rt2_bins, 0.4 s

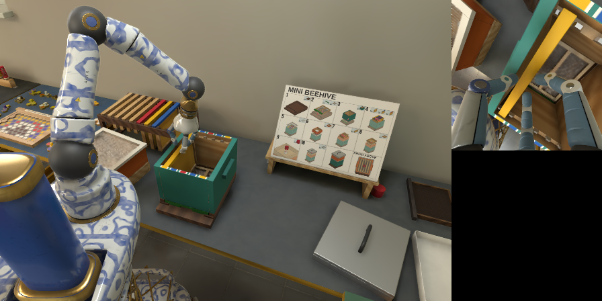R 341 -235 228, 9 24 -97, -35 -90 -26, 32, tips 0 -25 146, 21 12 146, -20 12 146. Base. Camera -522 -382 884, 78 -2 -62, -2 -100 0

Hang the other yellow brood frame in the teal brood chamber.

0 129 128 137 128 128 128 195 128 128 128 128 128 128 127 128 128 128 128 128
